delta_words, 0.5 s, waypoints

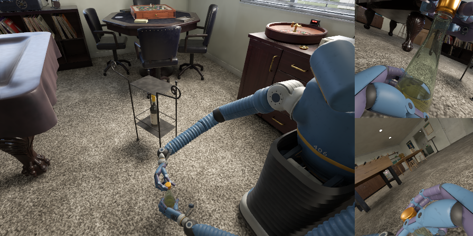R -39 983 663, 58 21 -79, -79 -7 -60, 37, tips 15 17 144, 23 68 143, 6 69 142, -9 32 70. L -33 1161 678, -8 41 91, 99 11 3, 76, tips 15 1 146, 23 -90 142, 6 -91 143, -11 -95 138. Camera 1270, 0 60 80, 100 0 0

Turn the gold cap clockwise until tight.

R close 25t504550494i497474490m499475489r500501493 L right 0 tipaway 0 close 16t501461501i498529495m500518497r500509500
